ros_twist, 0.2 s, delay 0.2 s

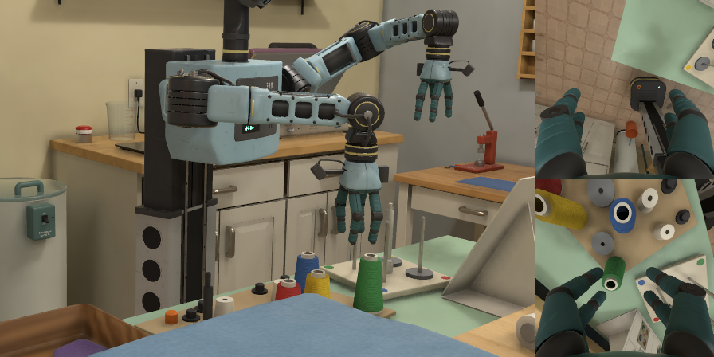R 511 -301 152, 0 1 -100, -66 76 1, 55, tips 19 -35 131, 19 36 131, -19 35 131, -19 -35 131. L 448 299 316, 0 0 -100, 0 -100 0, 112, tips 19 66 131, 19 -66 131, -19 -66 131, -19 66 131. Base. Camera 1075 -1655 524, -48 86 -19, 87 49 3

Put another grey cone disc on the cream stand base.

right_twist: {linear: {x: 0.004, y: -0.031, z: -0.165}, angular: {x: 0.00, y: 0.02, z: -0.02}}
right_gripper: {position: 0.055}
right_thumb: {thumb_x: 0.000, thumb_y: 0.000, thumb_z: 0.000}
right_index: {index_x: 0.000, index_y: 0.000, index_z: 0.000}
right_middle: {middle_x: 0.000, middle_y: 0.000, middle_z: 0.000}
right_ring: {ring_x: 0.000, ring_y: 0.000, ring_z: 0.000}
left_twist: {linear: {x: 0.000, y: -0.002, z: 0.001}, angular: {x: 0.00, y: 0.00, z: 0.00}}
left_gripper: {position: 0.112}
left_thumb: {thumb_x: 0.000, thumb_y: 0.000, thumb_z: 0.000}
left_index: {index_x: 0.000, index_y: 0.000, index_z: 0.000}
left_middle: {middle_x: 0.000, middle_y: 0.000, middle_z: 0.000}
left_ring: {ring_x: 0.000, ring_y: 0.000, ring_z: 0.000}
cmd_vel: {linear: {x: 0.000, y: 0.000}, angular: {z: 0.00}}
